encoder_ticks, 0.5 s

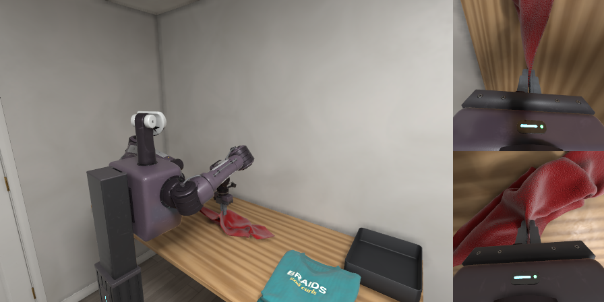R joints 110 7 -122 88 -61 18 -9, 500 -11 104, 5 0 -100, 0 -100 0, 5. L joints 115 54 -126 134 -61 -28 -106, 442 195 126, 49 0 -87, -87 0 -49, 3. Torso joints 714. Base. Camera -413 -844 779, 73 64 -24, 66 -75 0
3300,2125,659,3054,1358,2250,1951,5,3360,2661,615,3576,1353,1724,839,3,714,0,0,2048

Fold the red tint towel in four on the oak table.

3228,2036,653,2986,1379,2224,1985,4,3243,2833,658,3577,1391,1665,646,0,715,0,0,2048
